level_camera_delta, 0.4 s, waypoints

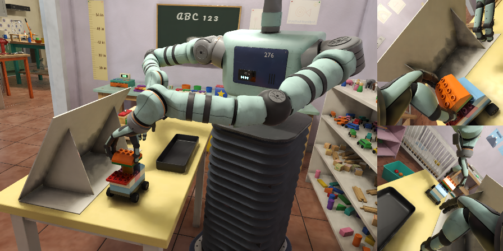R -129 337 848, 0 100 0, -29 0 -96, 76, tips 13 -5 104, 18 84 105, 3 84 106. L -165 331 637, -1 100 -1, 96 1 -29, 57, tips 13 -4 105, 18 -73 105, 4 -74 105. Base. Camera 457, 2 33 94, 100 -5 0

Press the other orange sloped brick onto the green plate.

R498501499500500500501t500500500i500499500 L499502498499500499488t500501500i500499500m500499500 B500500500
